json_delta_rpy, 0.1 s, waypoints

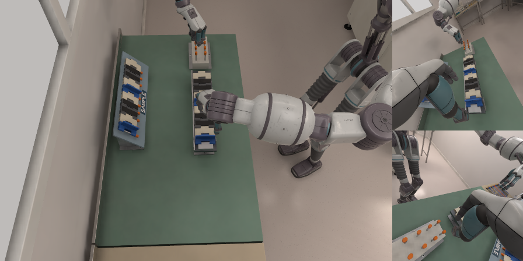R 662 -335 186, 1 0 -100, -20 98 0, 9, tips 21 38 153, 24 79 155, 9 54 93. L 800 126 269, 0 0 -100, 3 100 0, 94, tips 21 0 153, 30 -115 155, 6 -115 155. Base. Camera 1123 731 1282, -21 -48 -85, -92 39 1

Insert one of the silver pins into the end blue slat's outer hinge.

{"right": {"position": {"x": 0.9, "y": -0.6, "z": -0.4}, "rotation": {"roll": 0.1, "pitch": 0.0, "yaw": -0.2}, "thumb": {"thumb_x": 0.3, "thumb_y": 0.2, "thumb_z": 0.1}, "index": {"index_x": -0.2, "index_y": 0.2, "index_z": -0.8}, "middle": {"middle_x": -0.5, "middle_y": -0.1, "middle_z": -0.1}}, "left": {"position": {"x": 0.6, "y": -0.2, "z": 0.1}, "rotation": {"roll": -0.1, "pitch": -0.1, "yaw": 1.0}, "grip": 0.80, "thumb": {"thumb_x": 0.1, "thumb_y": 0.0, "thumb_z": -0.1}, "index": {"index_x": 0.9, "index_y": -0.6, "index_z": 0.0}, "middle": {"middle_x": 0.0, "middle_y": -0.6, "middle_z": 0.0}}, "base": {"forward": -9.0, "left": -16.5, "turn_left": 0.9}}
